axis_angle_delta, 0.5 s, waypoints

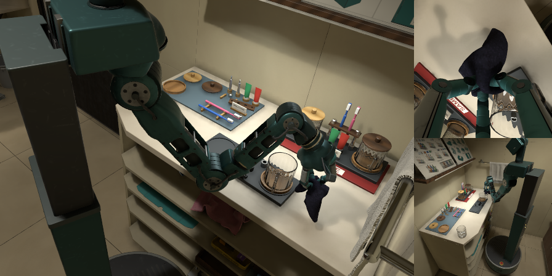R 509 -233 123, 23 -7 -97, -60 77 -20, 7, tips 0 -11 150, 12 7 152, -9 5 152. Base. Camera -155 -635 821, 44 64 -63, 86 -51 8

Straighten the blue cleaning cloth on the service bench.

position: 1.9 -3.4 -0.4; rotation: 0.17 0.16 -0.97 33.7; gripper: 3.3; thumb: 0.0 2.5 -1.8; index: -3.6 -2.1 -3.2; middle: 3.7 -2.1 -3.5
base: 0.0 0.0 0.0
